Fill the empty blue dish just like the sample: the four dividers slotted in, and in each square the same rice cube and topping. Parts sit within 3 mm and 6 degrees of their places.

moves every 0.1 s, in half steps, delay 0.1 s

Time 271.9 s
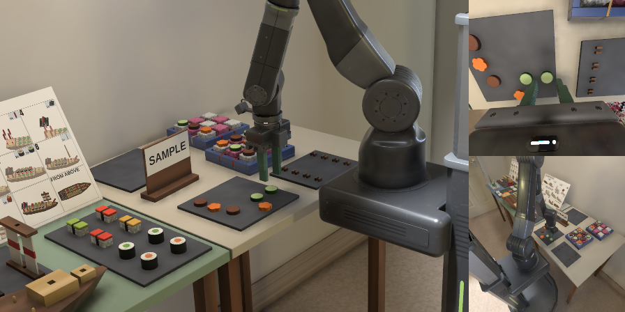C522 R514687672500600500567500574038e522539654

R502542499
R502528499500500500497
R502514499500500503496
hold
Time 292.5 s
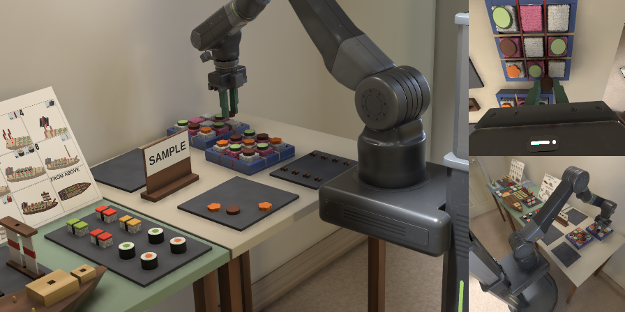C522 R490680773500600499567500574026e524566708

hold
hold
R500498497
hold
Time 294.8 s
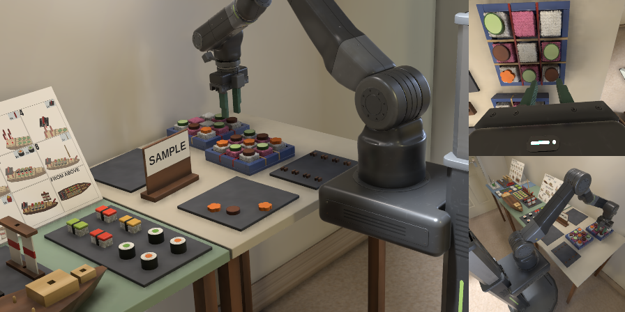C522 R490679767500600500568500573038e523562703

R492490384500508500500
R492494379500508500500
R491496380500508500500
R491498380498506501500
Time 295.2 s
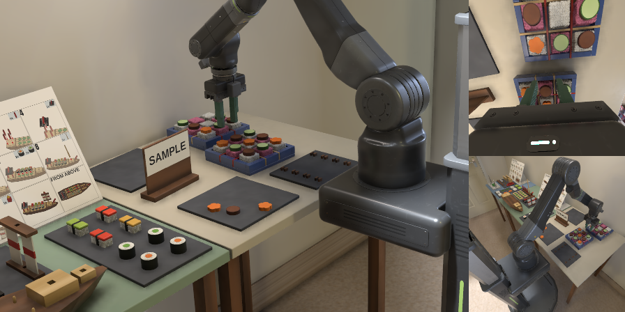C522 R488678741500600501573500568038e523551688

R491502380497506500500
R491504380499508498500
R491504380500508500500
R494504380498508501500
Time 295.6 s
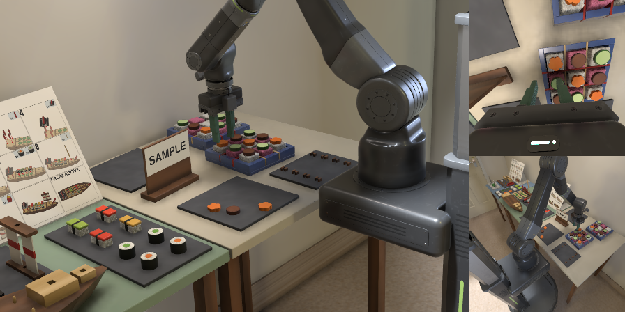C522 R485679715500600501577500564038e521545674

R492504381498508501500
R492506381500508500500
R492508381500508500500
R492510381498508501500
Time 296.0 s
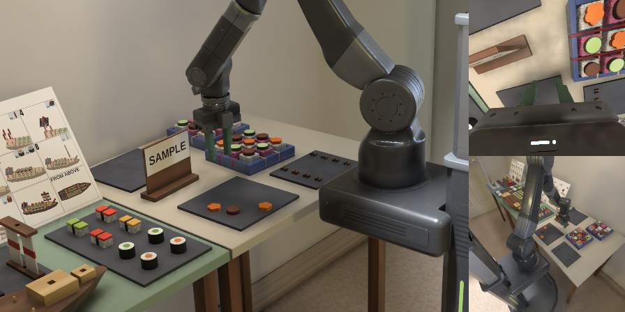C522 R483681688500600501581499559038e519542659

R492512381497506500500
R492512381497506500500
R493514386498508501500
R495514403498506501500
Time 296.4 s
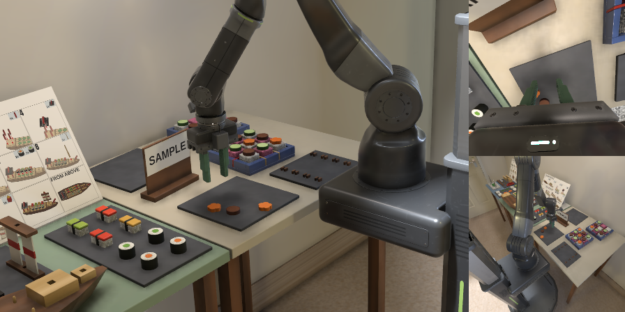C522 R481684662500600501584500554038e516541643

R495512426498504501500
R496506461
R498502488
hold
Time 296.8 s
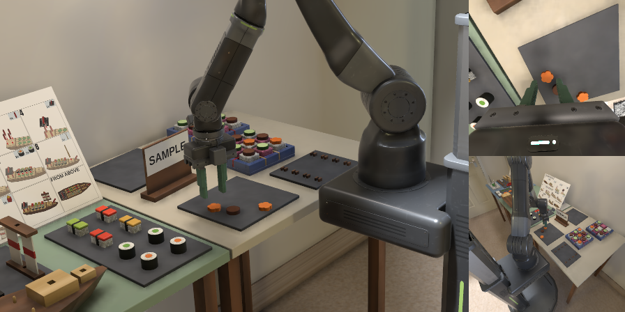C522 R480685652499600500585500553038e515542637

hold
hold
hold
R503498503
hold
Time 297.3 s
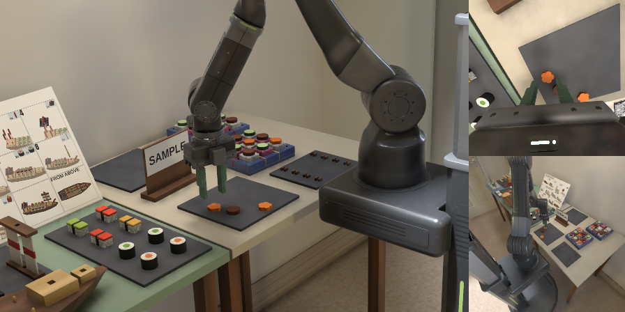C522 R480685652499600500585501553038e515542637

hold
hold
R503522500500504500500
R504544499
R503542500
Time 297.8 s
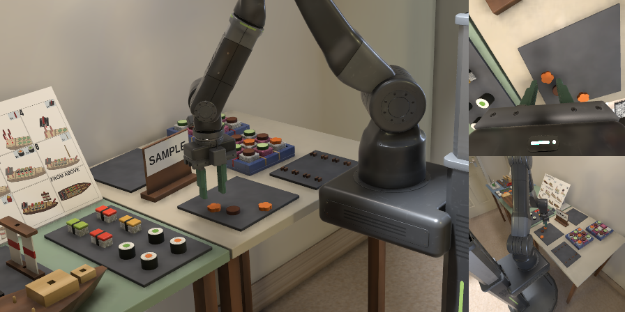C522 R480689652500600500586500552038e511545637

R503526500500502500500
R503512500
hold
hold
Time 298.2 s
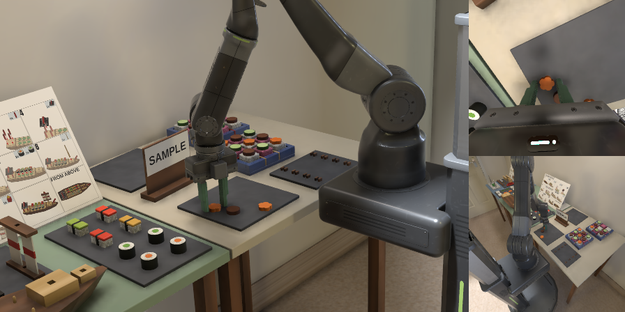C522 R481694652500600500586500551038e507548637

R501498502500500500497
R501500502
hold
hold
R502500499500500500497
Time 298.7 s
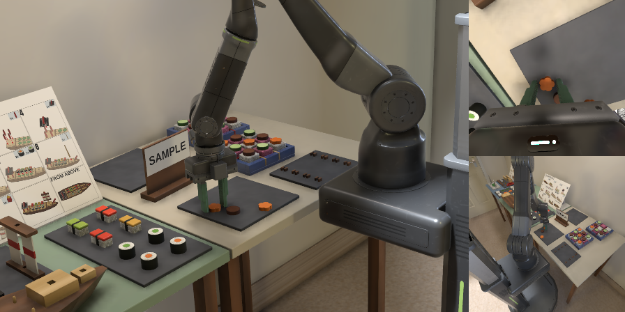C522 R480694652500600500586500551035e507548637

hold
R503498500500500500497
hold
R503498500500500500497
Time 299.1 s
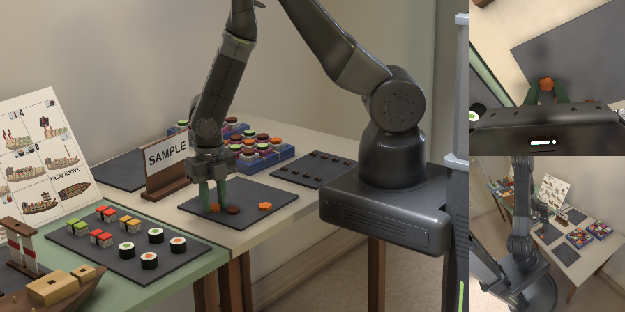C522 R480694652500600500586500551030e507548637

hold
hold
hold
R501476502
R502454509
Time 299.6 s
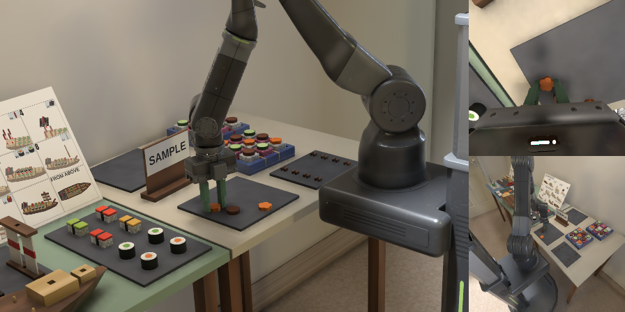C522 R480694652500600500586500551028e509547637

R501456541500498500500
R499470577500496500500
R495476603500494500500
R494478614500494500500
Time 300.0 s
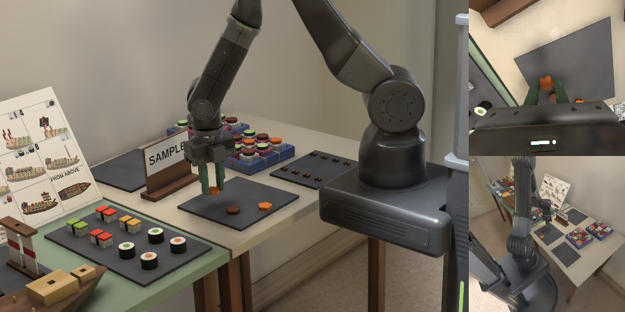C522 R480685664500600500585500553028e514543647

R494480617500494500500
R495482619501492502500
R495484619503492500500
R495486619502494499500
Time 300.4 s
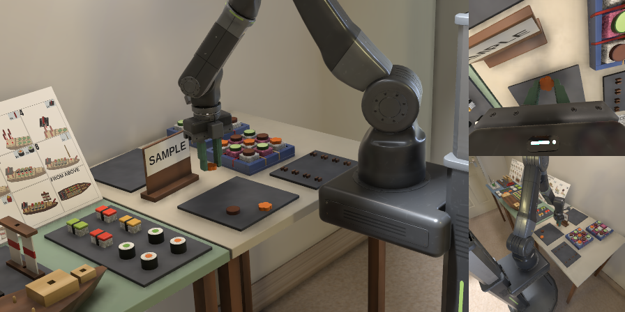C522 R478681690499600499582501557028e517544662

R493488620500494500500
R493488620501494502500
R495490619503494500500
R495492619502494499500
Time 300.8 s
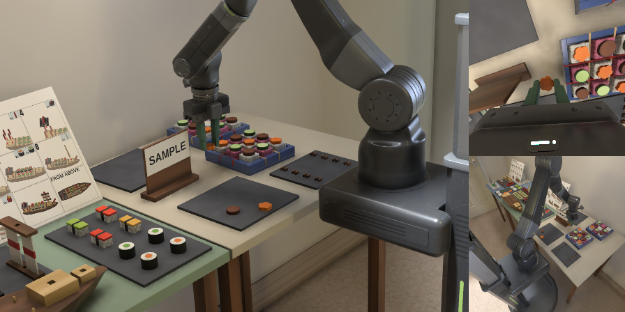C522 R476679717500600499579501561028e517549677

R494494617500494500500
R494496617501494502500
R495498619503494500500
R495500619502494499500
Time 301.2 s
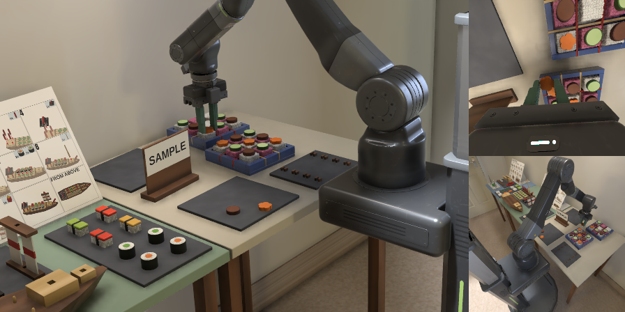C522 R475678743500600499576501565028e517558691

R494502617500494500500
R494504614501494502500
R497508596503494500500
R496508571
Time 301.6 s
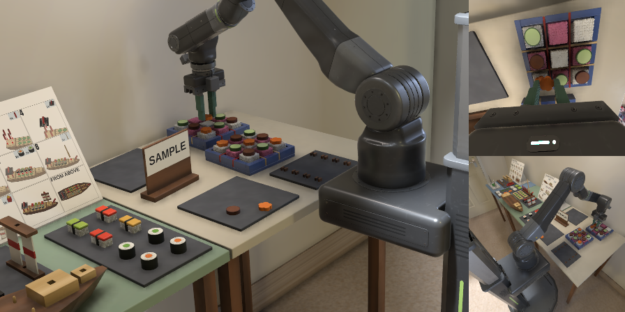C522 R474679769500600499573500568028e515572705

R497504537501498502500
R499500511
hold
hold
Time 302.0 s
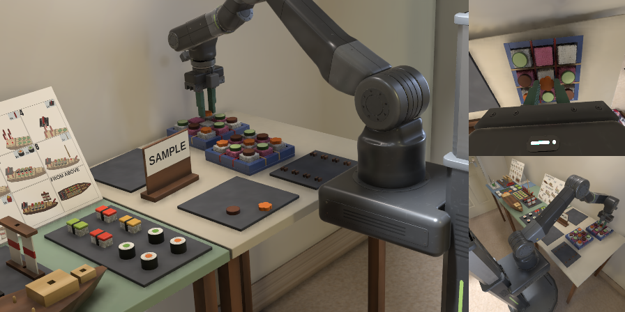C522 R473680777500600500572500569028e515575708

hold
hold
R500498497
R499498496
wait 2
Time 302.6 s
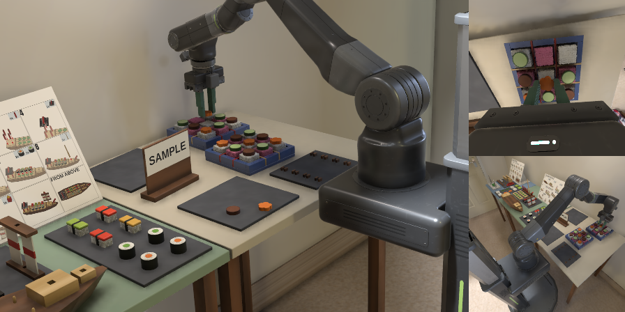C522 R473680776500600500572500569028e515575707

hold
R502516499
R502530499
R502528499
R502516499500500500510
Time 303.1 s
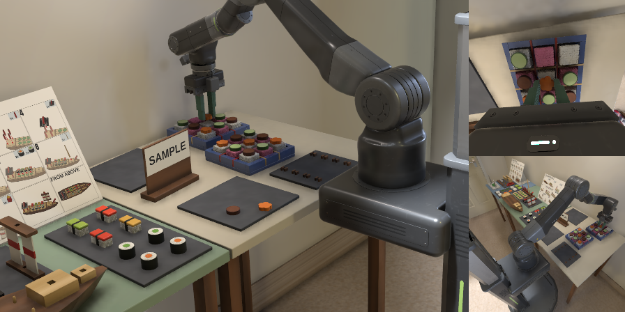C522 R473684776500600500572500569028e514578708

R502506499
hold
hold
hold
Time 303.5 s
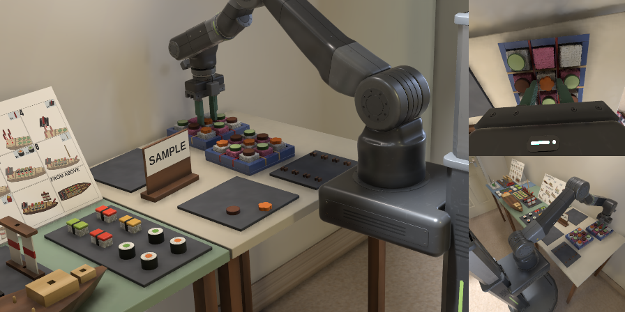C522 R473686776500600500572500569038e514578709

hold
R500478497
R502458490
R507462455
R513478416
R516486391500498500500
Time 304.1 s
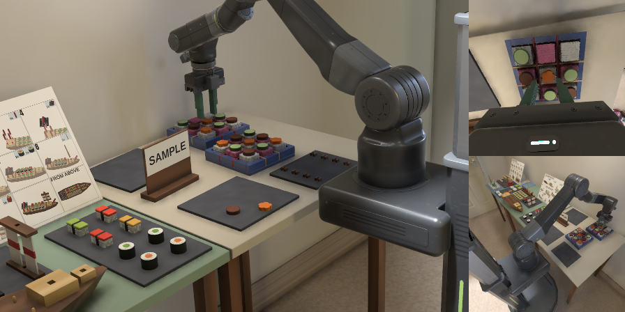C522 R474680770500600500572500569038e516568702

R517490379
R518496375500498500500
R518498375
R518498375499498498500
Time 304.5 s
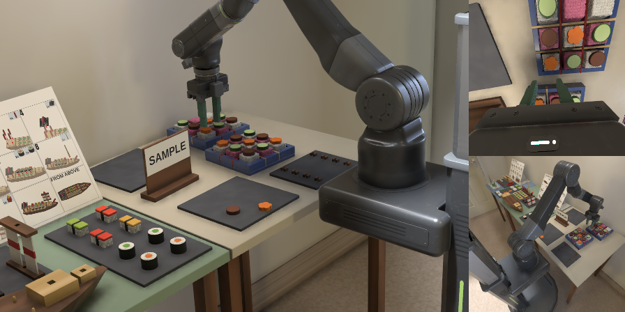C522 R477678743499600500571500570038e518554687

R520500374
R520502374500498500500
R520504377
R520504377497498500500
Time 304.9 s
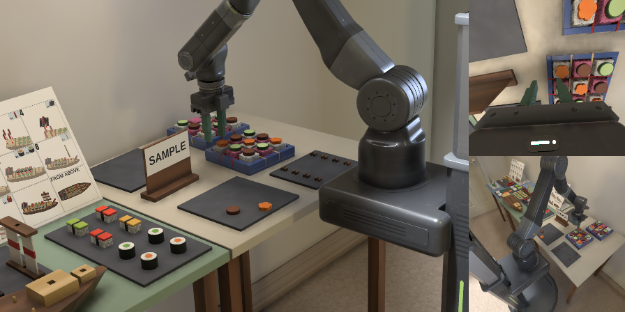C522 R481679716500600501570500571038e520545672

R518506375497496500500
R518506375
R520508377500498500500
R518510378
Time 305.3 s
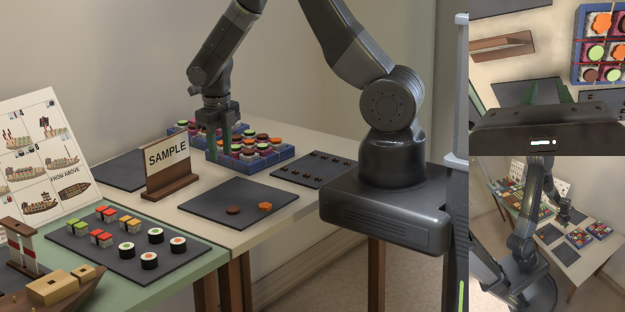C522 R485680688500600501569500573038e520540657

R518512378498498501500
R520512377
R519514380497498500500
R516514398
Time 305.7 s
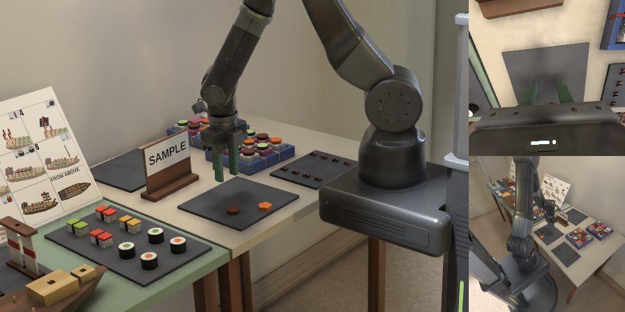C522 R489683661500600501568500573038e520539640

R511512423
R507506458
R503502487500498500500
hold
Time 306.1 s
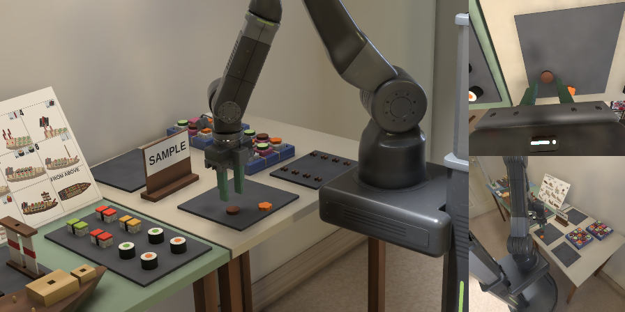C522 R491685647500600500567500574038e519539633

hold
hold
hold
R501500502
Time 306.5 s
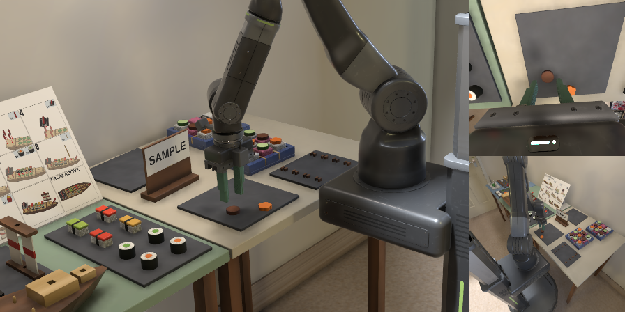C522 R491685647500600500567500574038e519539633

R501500504
hold
hold
hold
R503522500
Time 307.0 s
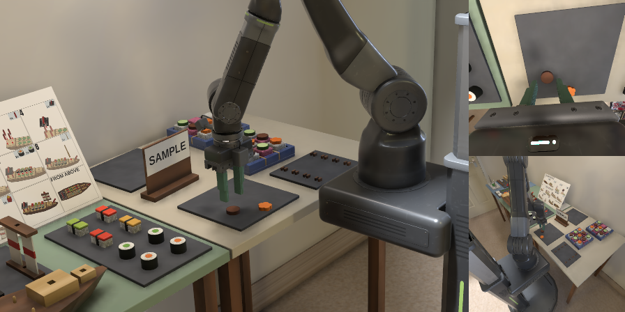C522 R491686648500600500567500574038e519540633

R503544500
R503542500
R503526500
R503512500
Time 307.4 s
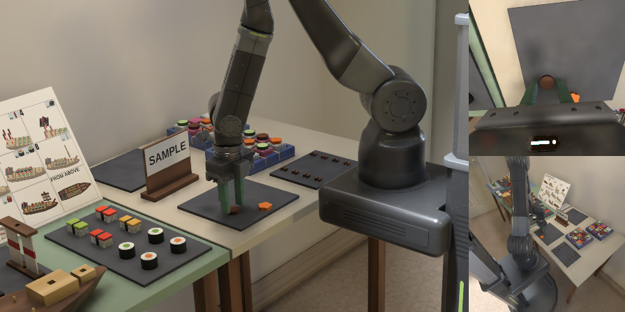C522 R491694647500600500567500574038e511546633

hold
hold
R501498502498500501497
hold
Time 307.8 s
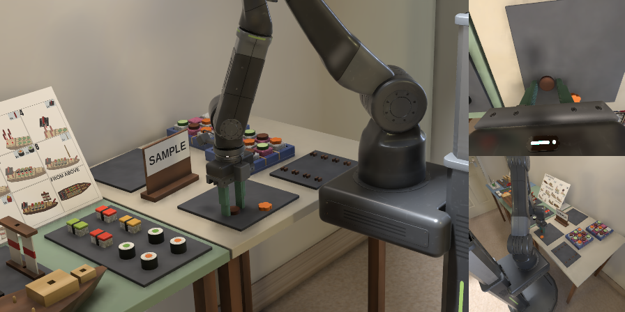C522 R491694647500600500567500574038e510546633

R501500502
hold
R502500499500500500497
hold
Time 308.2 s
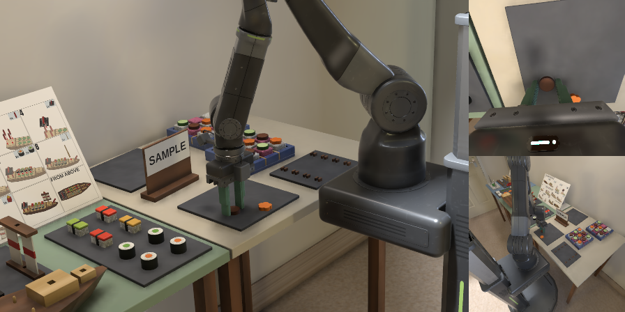C522 R491694647500600500567500574032e510546633

R501498502500500500497
hold
hold
R503500500500500500497
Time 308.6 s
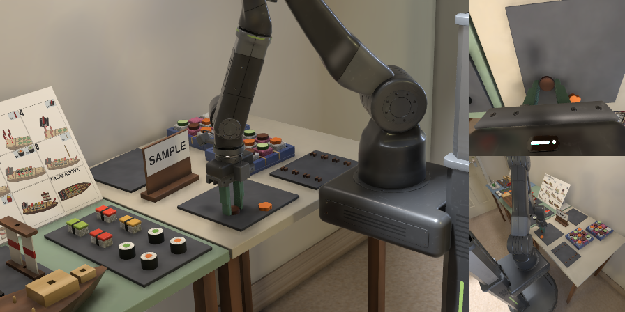C522 R491694648500600500567500574029e510546633

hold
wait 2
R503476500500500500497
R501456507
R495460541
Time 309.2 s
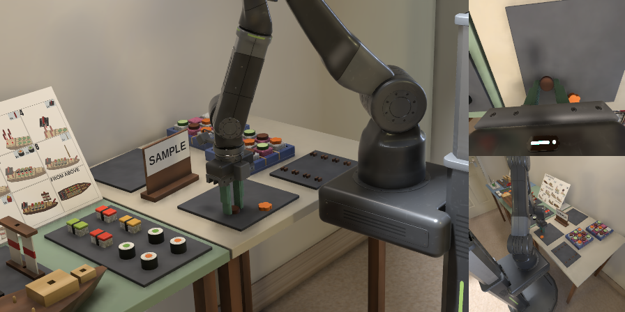C522 R491691648500600500567500574027e515543634

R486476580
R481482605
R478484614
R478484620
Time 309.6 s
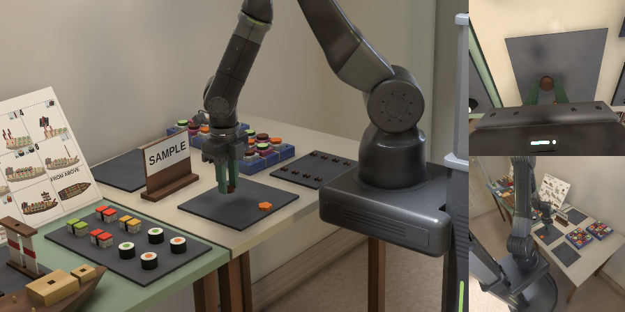C522 R488685666500600499567501574027e517541648

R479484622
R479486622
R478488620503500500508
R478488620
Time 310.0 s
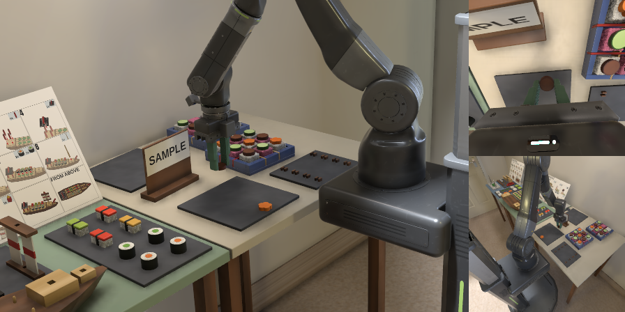C522 R482682692500600499567501574028e517544664

R478488620500500500508
R478488620
R478490620
R478492617503500500500
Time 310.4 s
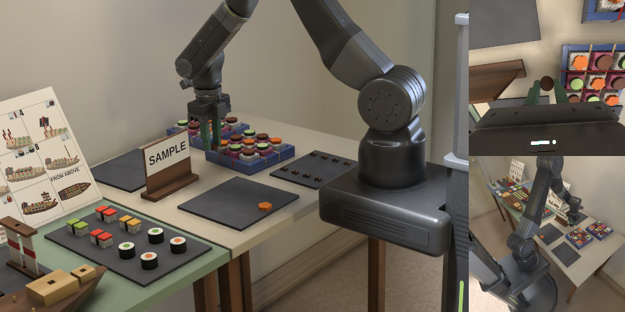C522 R477680719500600499567501574027e517550678

R478492617
R477492619
R477494619
R478496617
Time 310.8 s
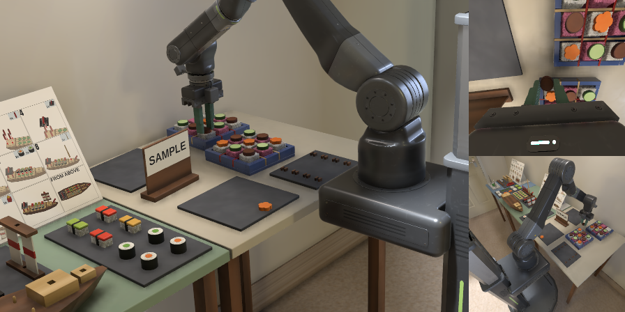C522 R472678746500600500567500574027e515561692

R478498617501500502508
R477502619
R478504614
R483506598
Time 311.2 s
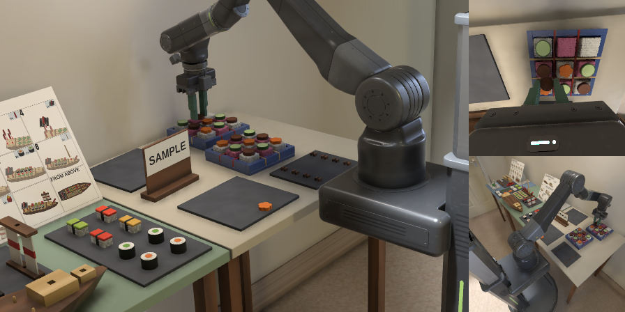C522 R467679772500600499567501574027e512578707

R486506574
R492504538
hold
R502496499
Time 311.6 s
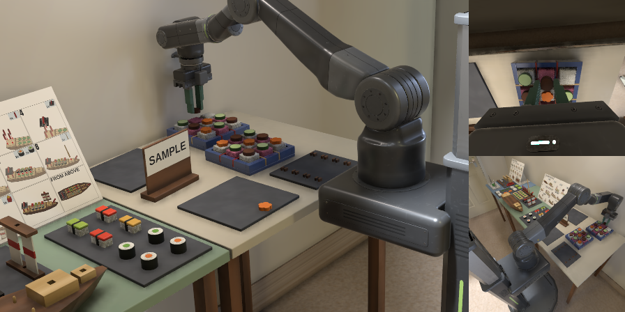C522 R464680786500600500567501574026e511588712

hold
hold
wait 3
R500498497
R499498496
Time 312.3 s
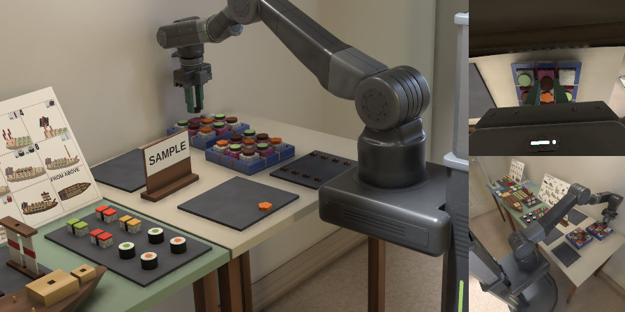C522 R464680786499600500567500574026e511588712

hold
hold
hold
R502516499
R502530496
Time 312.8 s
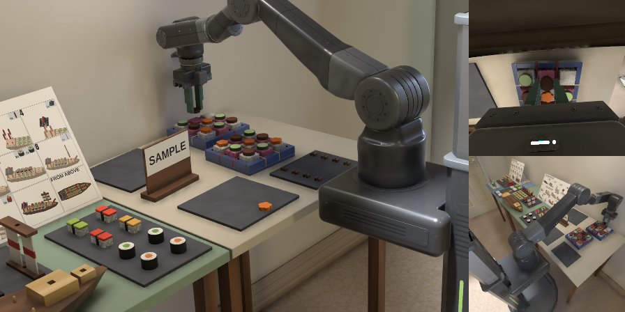C522 R464681785499600500567500574026e511589712

R502528496
R500516497500500500512
hold
hold
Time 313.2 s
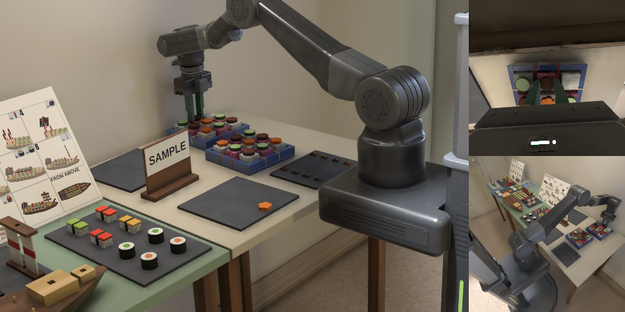C522 R464686785500600500567500574033e510591713

hold
hold
R502498499
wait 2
R502478499
R504458492
R515462459500502500500
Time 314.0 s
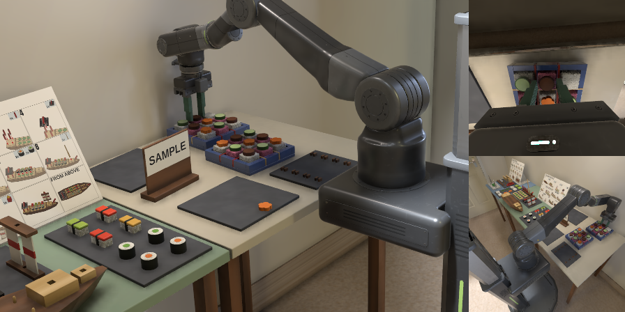C522 R464683785499600500567500574038e511588712

R527478420
R535486395500502500500
R539490384500504500500
R539494381
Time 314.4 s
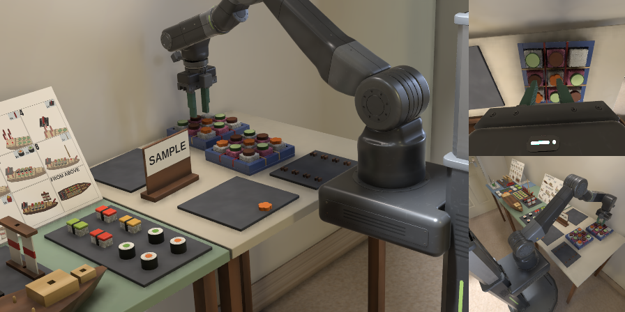C522 R470679767499600500568501573038e515567700

R539496381499504498500
R542498382499504498500
R542500382500504500500
R541500380
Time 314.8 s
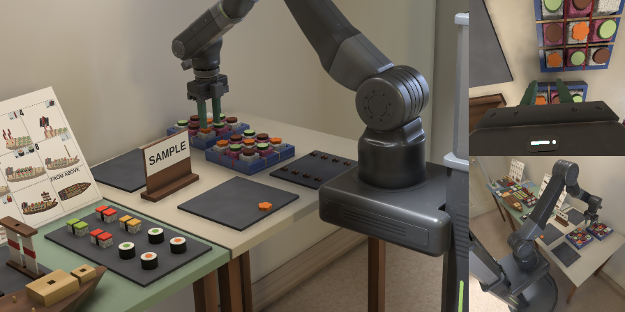C522 R479678741499600500570500571038e519553686

R539502381499502498500
R540502383499504498500
R540504383
R542504382498504501500
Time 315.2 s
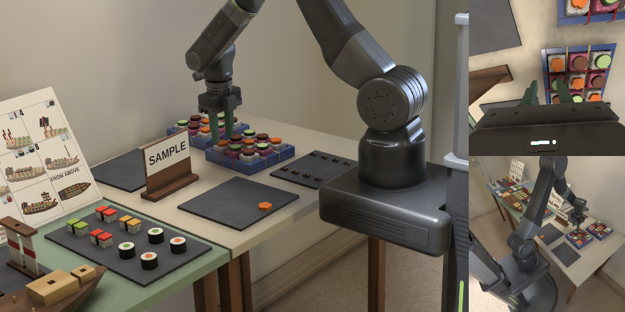C522 R487679715500600501572500569038e522543672

R540506383
R540508383499504498500
R540508383499504498500
R540510383
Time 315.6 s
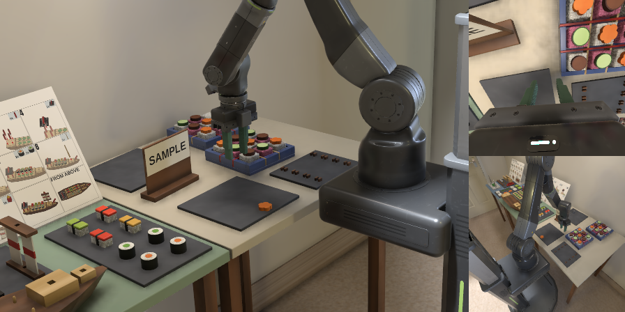C522 R496681689500600501574500567038e524538658

R540510383498504501500
R540512383
R539512387499502498500
R534512404499502498500
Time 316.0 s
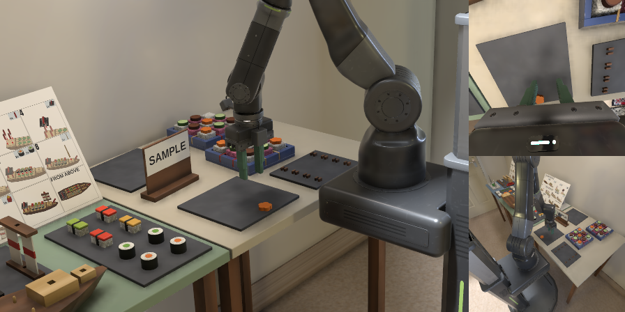C522 R505683663500600501576500565038e524536642

R525512427498502501500
R514508460
hold
R500500500
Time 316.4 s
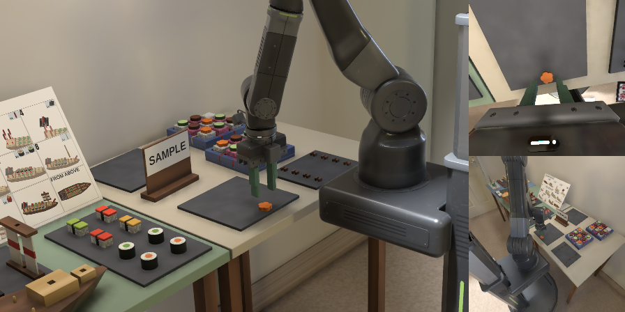C522 R509685650500600501576500564038e524537634

hold
hold
hold
R501500502
